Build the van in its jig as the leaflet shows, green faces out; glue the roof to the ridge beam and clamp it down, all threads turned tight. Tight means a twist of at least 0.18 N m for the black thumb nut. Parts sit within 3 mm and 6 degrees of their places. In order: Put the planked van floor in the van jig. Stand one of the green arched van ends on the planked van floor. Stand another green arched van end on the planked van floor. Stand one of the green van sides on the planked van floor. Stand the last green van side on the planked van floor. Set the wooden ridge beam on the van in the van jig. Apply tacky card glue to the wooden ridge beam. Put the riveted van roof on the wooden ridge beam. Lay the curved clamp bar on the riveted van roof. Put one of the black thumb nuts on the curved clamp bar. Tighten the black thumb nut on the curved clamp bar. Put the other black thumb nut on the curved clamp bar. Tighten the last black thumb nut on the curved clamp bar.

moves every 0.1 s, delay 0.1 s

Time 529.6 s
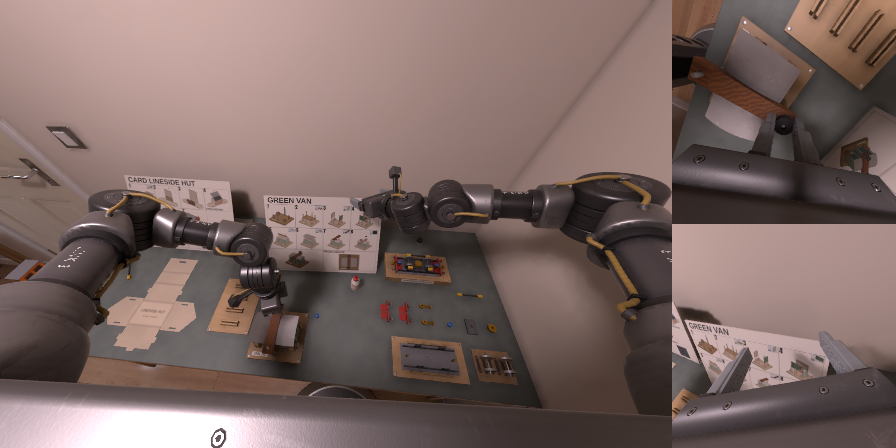C550 R523624381467550580592500539094e610570315 L453679315500600500486500599024e398585321

L501499499500564500500
L501499498500564500500e504493504
L501499498500564500500
L501499498500564500500e504491505
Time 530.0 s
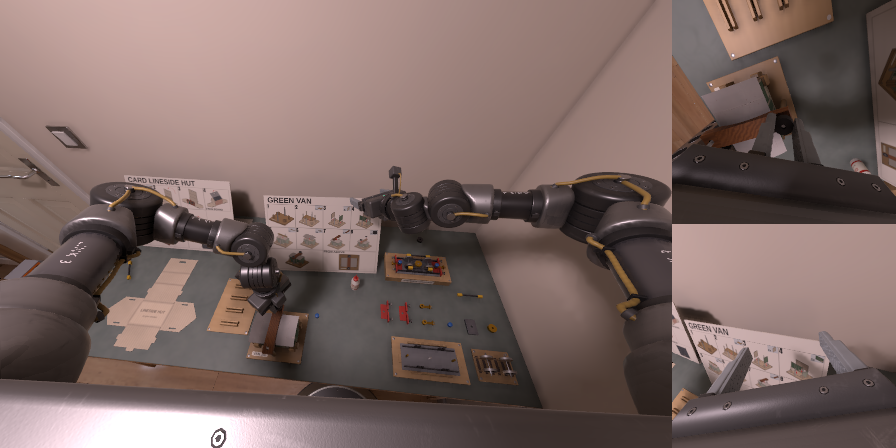C550 R523624381467550580592500539094e610570315 L453679315500600500569500573024e400582323

L500499497500564500500
L500499497500563500500e504491504
L500499497500563500500
L500499497500563500500
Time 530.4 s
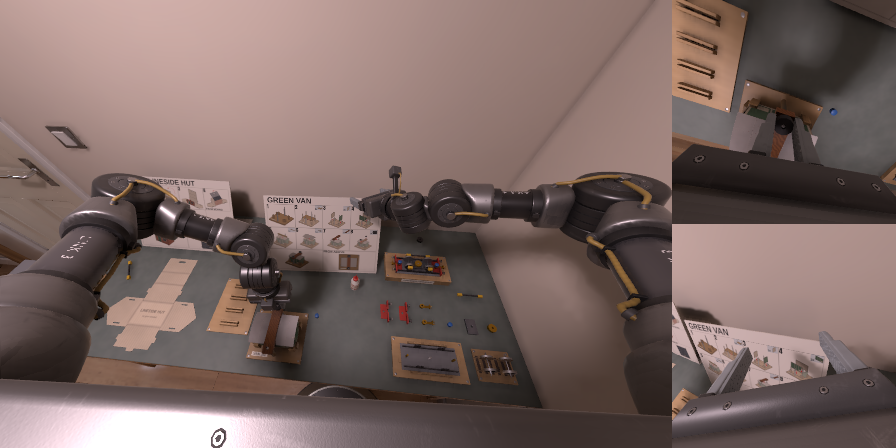C550 R523624381467550580592500539094e610570315 L454679315500600501600500492024e402579324

L499499497500563500500e505491504
L499499497499563500500
L498499497499564501500
L498499498500564501500
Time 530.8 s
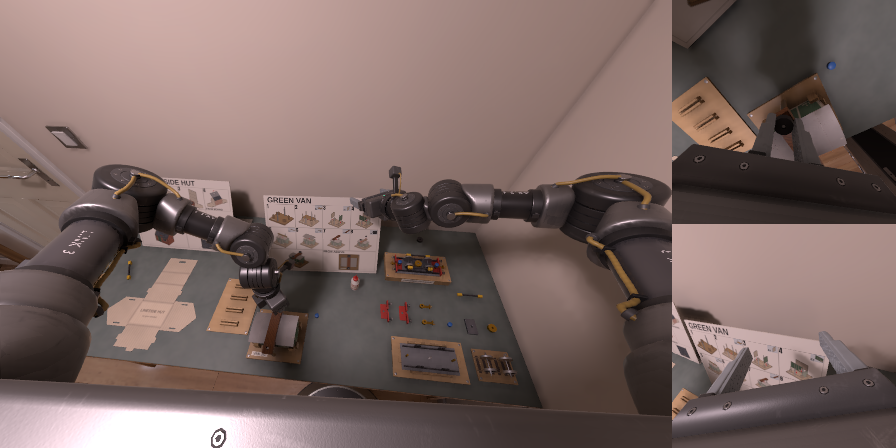C550 R523624381467550580592500539094e610570315 L454679315501600500556500417024e403575326

L498499498500564500500e501498500
L498499498500564500500
L498499499500564500500
L498499499500559501500e499503499
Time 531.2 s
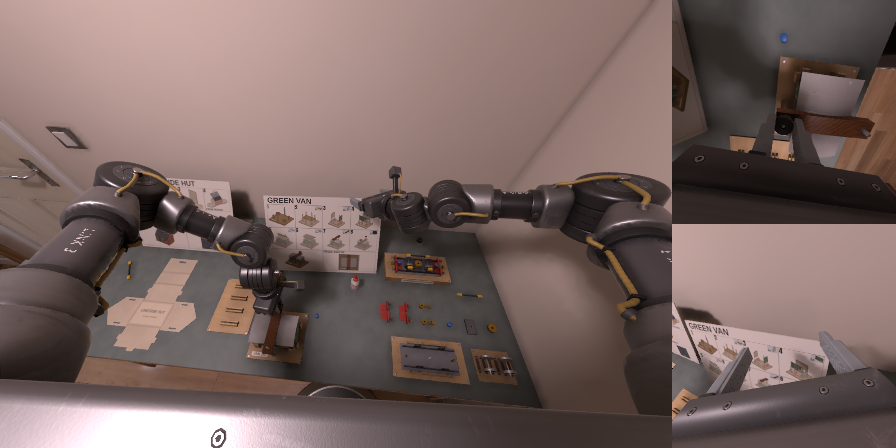C550 R523624381467550580592500539094e610570315 L454679314501600500470500405024e404574326

L498499499500538501500
L498499499500516500500
L498499499500503500500
hold
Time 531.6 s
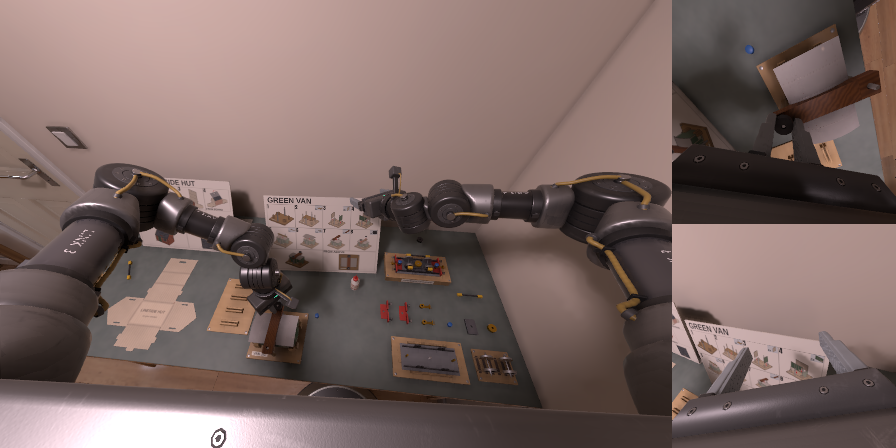C550 R523624381467550580592500539094e610570315 L454679314501600500430500428024e404575326

hold
L498499500500475501510
L498499500500450501508
L498499499500436500500
L500500499500436500500
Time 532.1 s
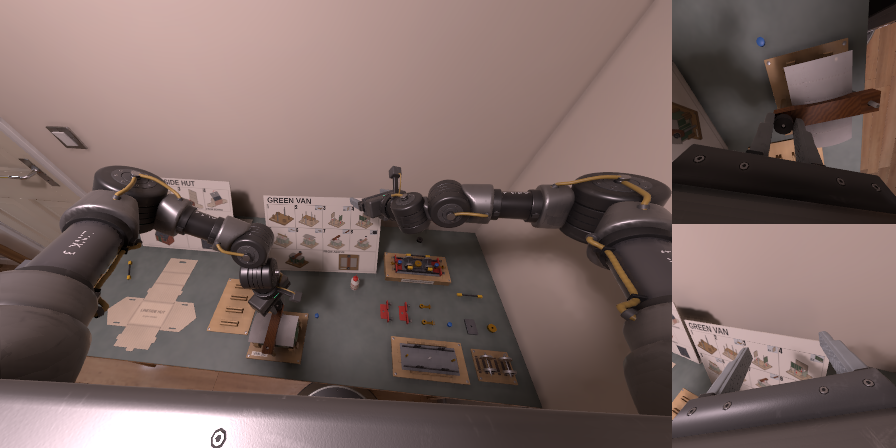C550 R523624381467550580592500539094e610570315 L453679314500600500457500410034e403576326

L500500500500436500500
L501500501500436500500e498507497
L500500500500436500500
L500500500500437500500
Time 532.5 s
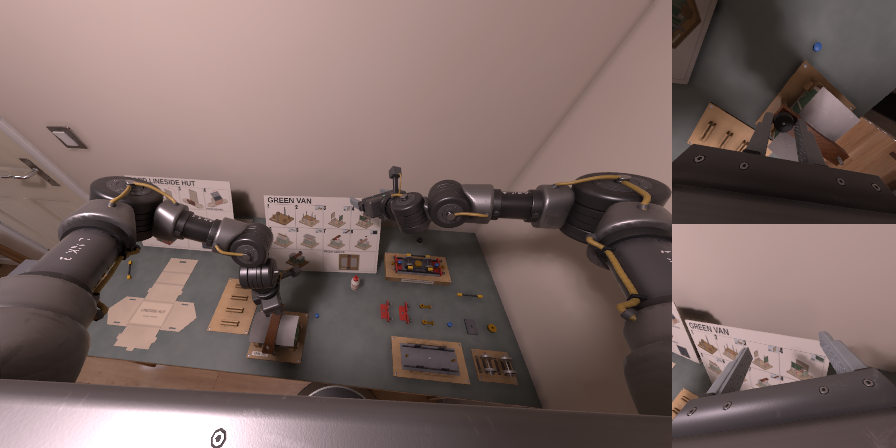C550 R523624381467550580592500539094e610570315 L454679315501600500545500411032e401580324

L500500500500437500500
L500500500500437500500e498506497
L500500500500436500500
L500500500500436500500
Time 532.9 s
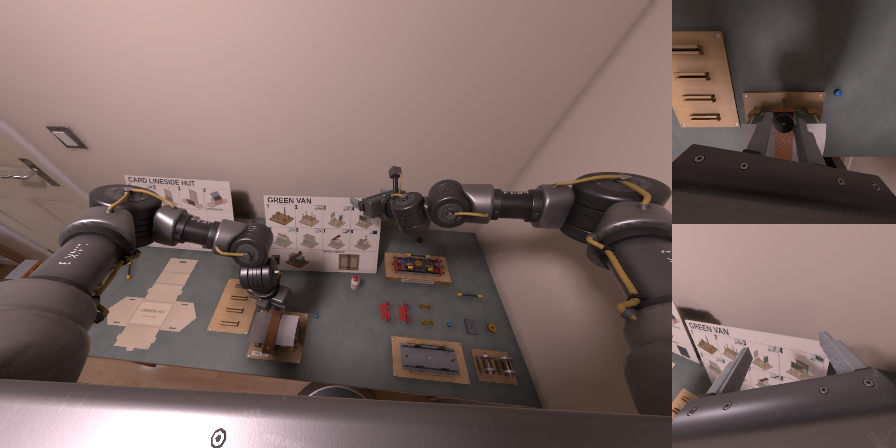C550 R523624381467550580592500539094e610570315 L454679314500600500598500479032e399583322

L500500499499436500500
L500500500499437500500e498505498
L500500499500437500500
L500500500500437500500e502496502
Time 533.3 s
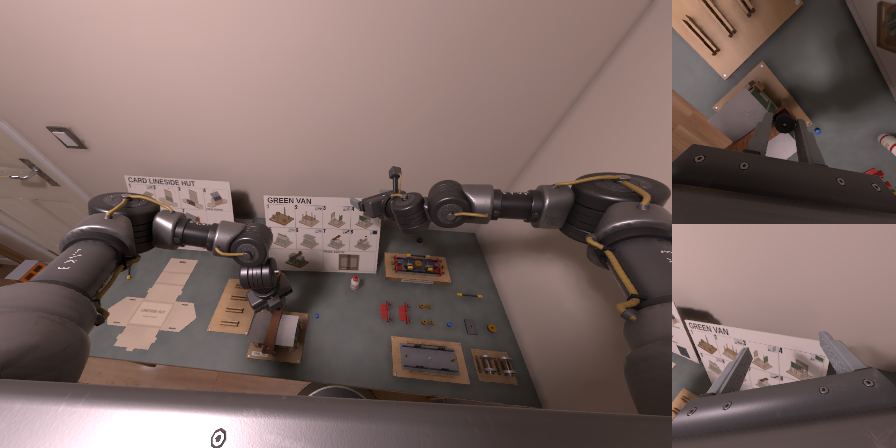C550 R523624381467550580592500539094e610570315 L453679314500600500577500563032e398586321

L500499499500436500500
L500499500500437500500e500500500
L500500499499436500500
L500500500499437500500e502497502
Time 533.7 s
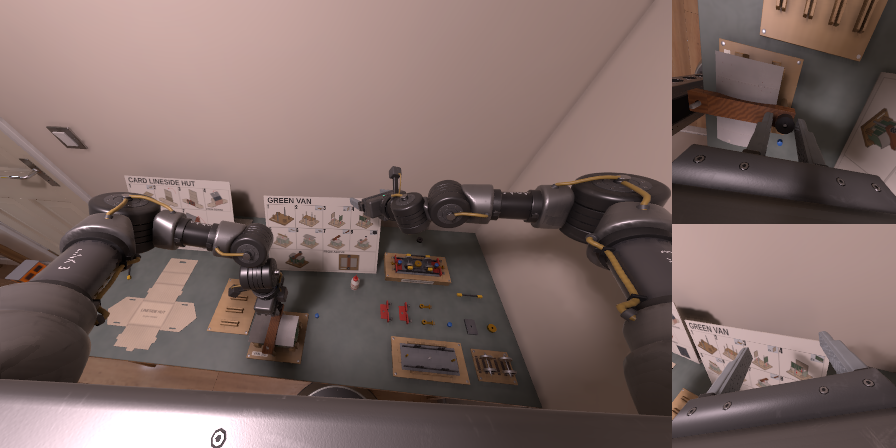C550 R523624381467550580592500539094e610570315 L453679314500600500499500600032e398586321

L500500500500436500500
L500500500500444500468e502498501
L500500499500486500500
L500500500500532500500
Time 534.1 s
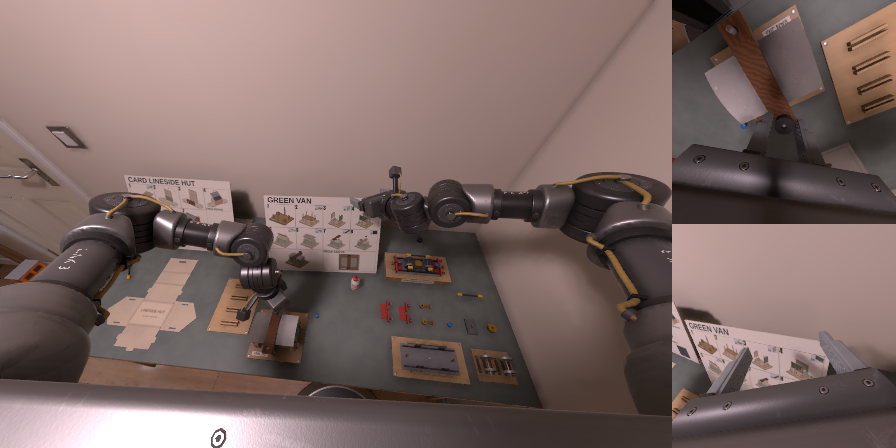C550 R523623381467550580592500539094e610570315 L454679314500600500423500564032e398586321

L500500500500558500500
L501500500500564500500
L501500499500564500500e504493504
L501500499500564500500
